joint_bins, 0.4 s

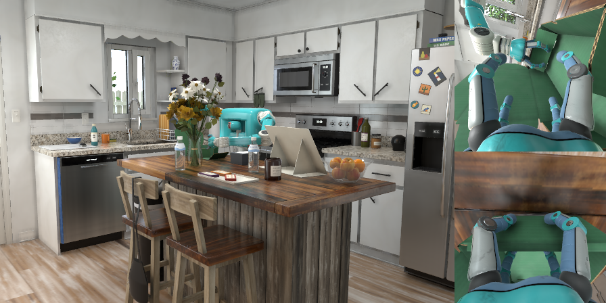R joints 103 39 -106 93 -73 63 111, 471 -121 969, 1 -1 -100, -71 71 -1, 62, tips 0 -38 123, 38 0 123, 0 38 123, -38 0 124. L joints 49 49 -53 88 -27 49 150, 476 80 1042, -4 -99 -10, -86 9 -51, 103, tips 0 60 125, 56 0 125, 0 -56 125, -62 0 125. Torso joints 490. Base. Camera 2311 2411 1340, -65 -75 -12, -75 66 0

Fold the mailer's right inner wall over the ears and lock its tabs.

128 128 128 128 128 128 128 125 128 128 128 128 128 128 128 128 128 128 128 128 127 130 128 131 127 126 126 237 128 140 126 150 128 127 128 107 127 111 128 125 128 128 128 128
